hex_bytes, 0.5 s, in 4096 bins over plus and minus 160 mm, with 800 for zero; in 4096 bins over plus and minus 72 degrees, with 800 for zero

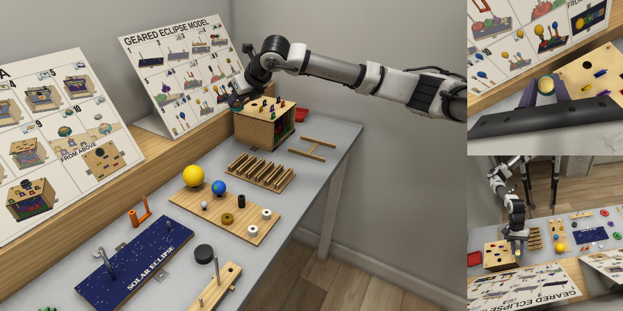R -7 342 823, -43 73 54, 79 1 61, 31. Base. Camera 1260, -2 55 83, 100 4 0

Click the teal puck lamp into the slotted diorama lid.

924C4A91C7B2807852FF2800800800
